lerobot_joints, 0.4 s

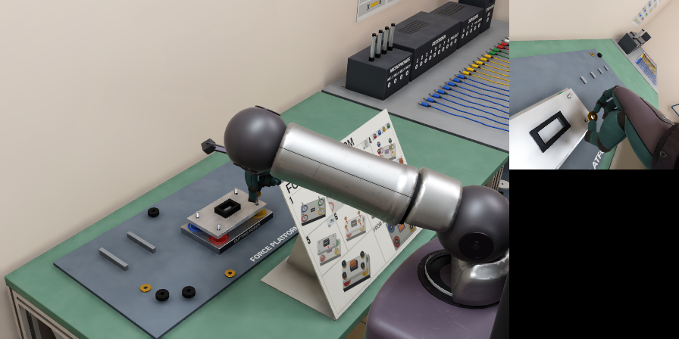R joints -24 74 -55 84 37 26 45, 622 -191 76, 1 -1 -100, 34 -94 2, 9, tips 18 30 107, 18 62 108, 6 45 63, -10 42 56, -22 42 51. Torso joints 775. Base. Camera -164 821 951, 52 -67 -53, -78 -62 1
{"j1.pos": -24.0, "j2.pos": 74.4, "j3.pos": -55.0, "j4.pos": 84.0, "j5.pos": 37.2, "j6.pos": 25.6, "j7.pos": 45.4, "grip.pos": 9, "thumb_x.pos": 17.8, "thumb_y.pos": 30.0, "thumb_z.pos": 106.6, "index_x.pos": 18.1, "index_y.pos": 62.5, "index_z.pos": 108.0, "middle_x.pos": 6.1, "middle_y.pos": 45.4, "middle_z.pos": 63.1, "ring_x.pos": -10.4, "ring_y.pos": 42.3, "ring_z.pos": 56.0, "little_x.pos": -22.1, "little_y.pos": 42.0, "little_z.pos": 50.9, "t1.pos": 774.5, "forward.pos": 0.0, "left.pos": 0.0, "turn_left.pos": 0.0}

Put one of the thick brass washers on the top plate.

{"j1.pos": -22.3, "j2.pos": 72.8, "j3.pos": -52.6, "j4.pos": 84.9, "j5.pos": 38.1, "j6.pos": 23.8, "j7.pos": 43.5, "grip.pos": 0, "thumb_x.pos": 17.7, "thumb_y.pos": 33.0, "thumb_z.pos": 104.5, "index_x.pos": 19.1, "index_y.pos": 56.5, "index_z.pos": 105.1, "middle_x.pos": 6.1, "middle_y.pos": 44.6, "middle_z.pos": 63.8, "ring_x.pos": -10.6, "ring_y.pos": 42.5, "ring_z.pos": 55.7, "little_x.pos": -21.5, "little_y.pos": 41.1, "little_z.pos": 51.5, "t1.pos": 774.6, "forward.pos": 0.0, "left.pos": -0.1, "turn_left.pos": 0.0}
